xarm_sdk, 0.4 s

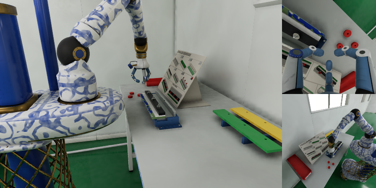R 373 386 103, 0 2 -100, -9 100 2, 30, tips 0 -23 132, 20 12 132, -20 12 132. Base. Camera 176 -765 406, 15 94 -30, 98 -17 -4
arm.set_servo_cartesian([372.9, 385.6, 103.2, 179.1, 0.3, -175.0])
arm.set_gripper_position(181)
arm.move_thumb(0.0, -23.1, 131.9)
arm.move_index(20.2, 11.5, 131.7)
arm.move_middle(-19.9, 11.8, 131.7)
base.move(0.0, 0.0, 0.0)

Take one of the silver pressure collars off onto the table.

arm.set_servo_cartesian([388.9, 295.9, 101.4, 179.6, 0.1, -180.1])
arm.set_gripper_position(188)
arm.move_thumb(0.0, -23.5, 132.5)
arm.move_index(20.8, 11.8, 132.1)
arm.move_middle(-20.7, 11.9, 132.1)
base.move(0.1, 0.0, 0.0)
